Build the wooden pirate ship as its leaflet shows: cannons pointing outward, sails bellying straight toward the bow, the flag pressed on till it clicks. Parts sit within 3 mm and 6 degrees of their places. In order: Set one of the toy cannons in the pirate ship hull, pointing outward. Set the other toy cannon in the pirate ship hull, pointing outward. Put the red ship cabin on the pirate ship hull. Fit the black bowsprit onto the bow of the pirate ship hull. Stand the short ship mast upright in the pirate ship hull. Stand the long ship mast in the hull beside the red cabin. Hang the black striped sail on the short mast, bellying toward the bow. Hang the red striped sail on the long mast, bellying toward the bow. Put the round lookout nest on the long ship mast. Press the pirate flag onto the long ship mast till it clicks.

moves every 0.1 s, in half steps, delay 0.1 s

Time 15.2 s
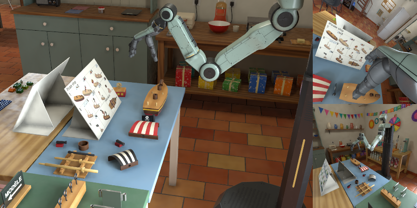C527 R488649686500600500410500544115t519487648i527625649m505626650r484626645e570659668

hold
R496506493502496499500
R488514483506490500500
R477528467511482501500
R468542449517476501500
R462556432524468503500
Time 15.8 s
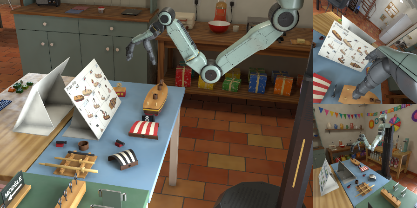C527 R484654681500600506406498535115t519487648i527625649m505626650r484626645e571660666

R460566418528460504500
R461572407531456505500
R466574402531454505500
R473576399531454507500
R479574398532454509500
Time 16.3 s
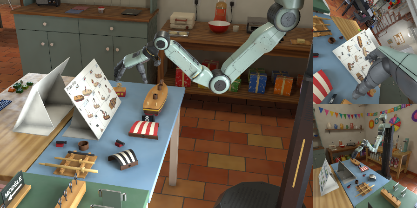C527 R474672658489594532401491494115t519487648i527625649m505626650r484626645e579668653

R487574395532454509500
R495572395532454509500
R502570393532454509500
R507568393531454511500
R514564402528458510500
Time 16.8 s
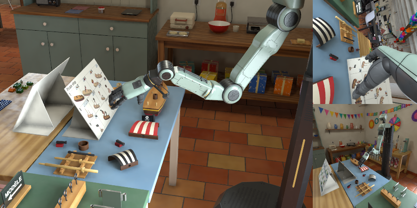C527 R470691629465579550413492451115t519487648i527625649m505626650r484626645e591676642

R518558411524462509500
R517546426519468509500
R518536442517474507500
R515526460512480505500
R508516472506486505500
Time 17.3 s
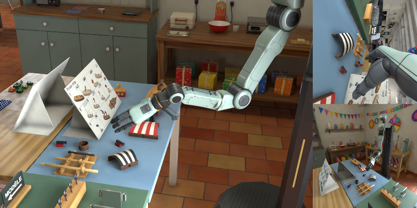C527 R474704609444565551433500426115t519487648i527625649m505626650r484626645e601680638

R505510484503494503500
hold
hold
hold
Rm500498500
Ri497500500m500477498r500488501
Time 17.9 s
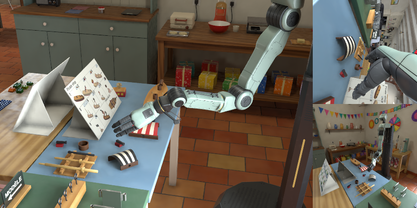C527 R475705606440563550436500423115t519487648i527625649m505626650r484626645e603681638

Ri495500500m501448482r500451492
Ri493500499m502436455r501430465
Rm502455450r503442438
Rm502481466r502474446
Rm501496487
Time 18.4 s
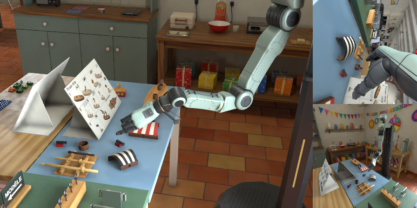C527 R475705606440563550436500423082t520487647i520621650m507554601r485549596e603681638

Rm500499493r501500492
Ri500501500m500500494r500500498
R498508501t500503501i500497500
R496522501t500507501i500493500
R495542504t500510501i500491500
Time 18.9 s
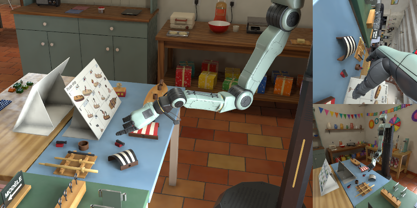C527 R475707606440563550436500423078t520489648i520618650m508553590r487548580e603681638

R490558509t500511500i500491500
R487562512t500510500i500490500
R485554513t500510500i500490500
R487540512t500510500i500489500
R490524509t500511500i500489500
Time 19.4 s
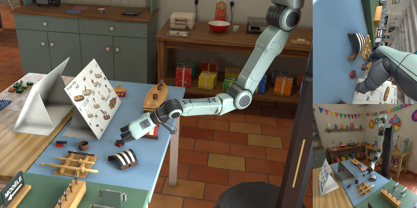C527 R471721608440563550436500423053t520506649i520602650m508553590r487548580e602681638

R495512506t500511500i500489500
Rt500510500i500490500
Rt500510500i500490500
Rt500510500i500495500
Rt500501500i500499500
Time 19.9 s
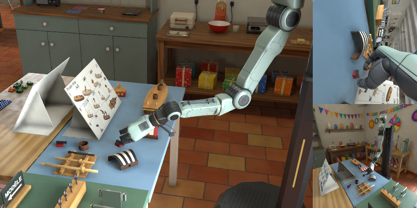C527 R470724610440563550436500423028t520522649i520586650m508552589r487548580e601680639

Rt500508499i501490498m500500499r500500498
Rt500501500i500498500m500500501r500500499
Rt500504500m500500501r500500501
Rt500507499i500495499m500500499r500500501
R495504504t500501500i500501500m500501500
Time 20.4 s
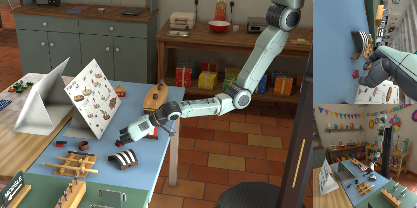C527 R470724609440563550436500423020t520528649i520583650m508552590r487548580e601681639

R488510510t499500500m500501500
R483514514498498501500i499504501m500500501
R479518515t500499500
R482518516
R484516515
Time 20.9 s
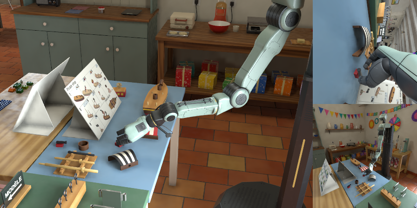C527 R466727612440563549436499423019t519529648i520583650m508553590r487548580e598679639

R487514512
R488510510
R490510507
R492508507
R495506506
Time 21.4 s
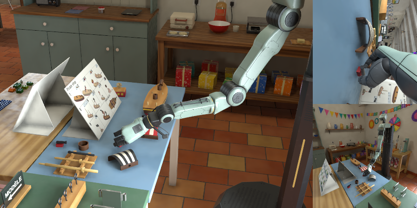C527 R463731615440563549437499423020t519529648i520583650m508553590r487548580e595677640

R497502503
R498502501
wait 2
Ri500499500
Rt500503500i500495500
Rt500504500i501494500
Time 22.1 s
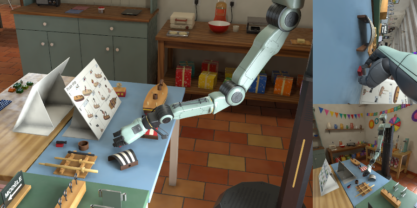C527 R462732616440563549437499423020t519529648i520583650m508552590r487548580e594677640

Rt500504500i501494500
Rt500504500i501494500
Rt500503500i501494500
Rt500503500i501494500
Rt500499500i500498499
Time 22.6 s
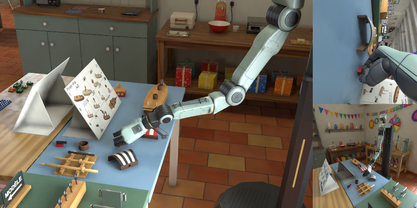C527 R462732616440563549437499423010t520534648i521574651m508552590r487548580e594677640

Rt500504499i500495498m500500499r500500499
Rt501509498i501492497m500499496r500500496
Rt501512497i501490497
Rm500500496r500500496
Rt503510498i502491498m500500496r500500497
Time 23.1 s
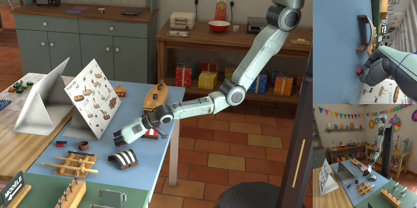C527 R462731616439563549437499423005t518537648i522570649m508552587r487549577e594677640

Ri501492498m500500496r500500497
Rt502510498m500500496r500501497
Rt502511497i501491497m500500496r500501497
R501502502m500500496r500501497
R501494502
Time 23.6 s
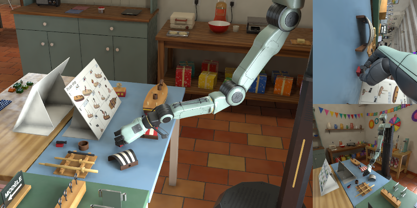C527 R462731616439563549437499423002t519539648i522568649m508552580r487549572e594677640

R499476503m500501497r500501497
R498454501
R505436517501506497500t502509498i501492498m500501498r500501498
R515428543505512494500t502505499i501496499m500501499r500501499
R526430571506518494500t502504499m500501500r500501500
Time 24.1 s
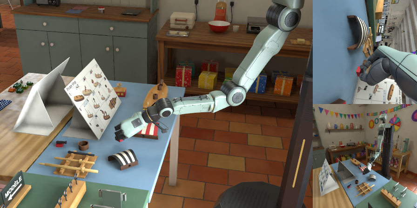C527 R463722617441563550435500424002t520539648i522568650m508553576r487551568e595678641

R538438591508526491500t501505499i501495499
R548446600508530491500t501507498i501493498
R553452599508530491500t501508498i501492497
R562456598505532490500t501509498i501491497
R565458597503536491500t501511497i501490497
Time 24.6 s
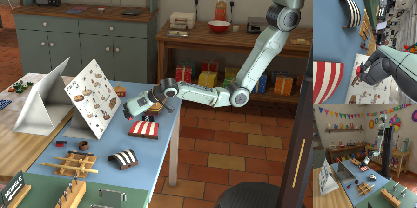C527 R474705641458564565421509439003t520539648i522568650m508554576r487552568e601682646

R567462596503538491500
R567466596503540491500t501512497i502489497
R570470598501542491500i502488496
R574474598500544492500
R576476596498548492500
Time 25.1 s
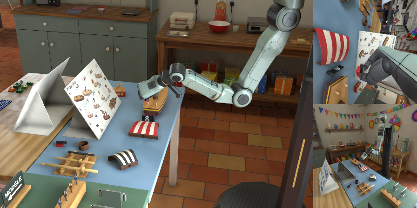C527 R494695668487565575406516469002t520540648i522568650m508554576r487552568e606684650

R578480595498550492500
R579482593498552492500
R582484590496556495500
R580486584496556495500
R573486574497552497500
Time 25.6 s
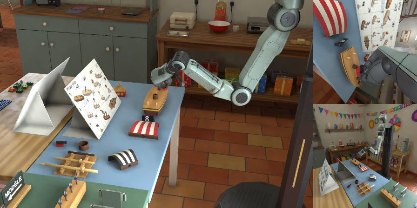C527 R517690694524568569403521513002t520540648i522568650m508554576r487552568e606685656

R562488558499546498500
R549492544499538498500
R535494531499528498500
R524496522501518497500
R514498510501510497500
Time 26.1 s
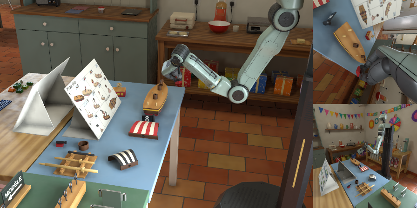C527 R534687708548570553415523548002t520540648i522568650m508554576r487552568e604684660

Rt501508498i501492498m500500499
R501500502t501505499i501496499m500499500
Rm500499501r500500501
Ri501495498m500500502r500499502
Rm500500502 B500500502
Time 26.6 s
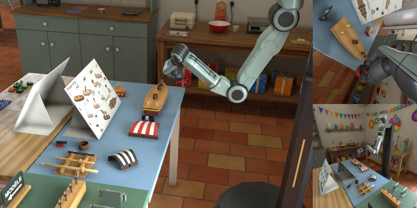C527 R535687709551569551418523552003t520539648i522569651m508553576r487552568e604683661

B500500507
B500500514
B500500520
R499500498 B500500527
B500500533
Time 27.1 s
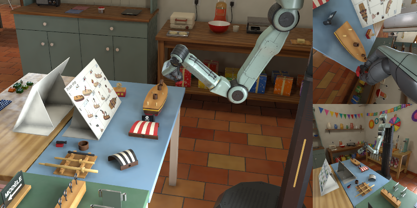C527 R533687705550569553416523548003t520539649i522569650m508553578r487551570e604683658

R499500498 B500500539
B500500544
B500500548
R499498498 B500500553
B500500557
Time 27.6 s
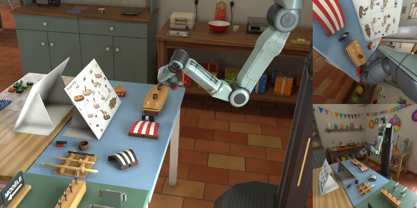C527 R526687684541569560409523535003t520539649i522569650m508553578r487551570e603683649

B500500561
B500500563
B500500566
B500500567
B500500567
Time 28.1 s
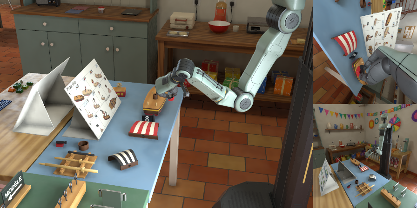C527 R521687650526569568404523513003t520539649i522569650m508553578r487551570e604683635

B500500568
B500500568
B500500566
B500500564
B500500561
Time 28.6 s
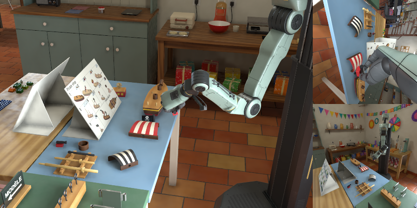C527 R525687614507569572404523487003t520539649i522569650m508553578r487551570e609683620

B500500558
B500500555
B500500551
B500500545
B500500540
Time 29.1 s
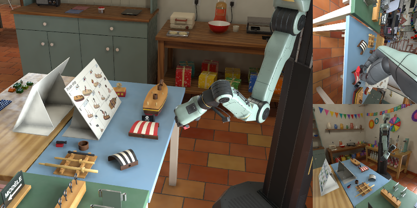C527 R536687585491569572409523466003t520539649i522569650m508553578r487551570e617683609

B500500535
B500500529
R499500503 B500500522
B500500516
R499500503 B500500509
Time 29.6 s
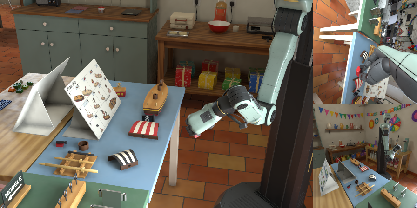C527 R545687570482569570414523455003t520539649i522569650m508553578r487551570e622683604

hold
B506500499
B515500497
B524500494
Rm500500501 B533500492
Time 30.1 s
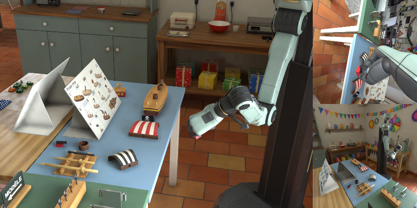C527 R544687567481569570414523454003t520539649i522569650m508553578r487551570e620683602

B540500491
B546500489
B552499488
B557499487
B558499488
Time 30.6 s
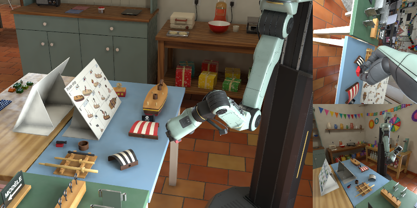C527 R522687559484569571413523457003t520539649i522569650m508553579r487551570e599683591

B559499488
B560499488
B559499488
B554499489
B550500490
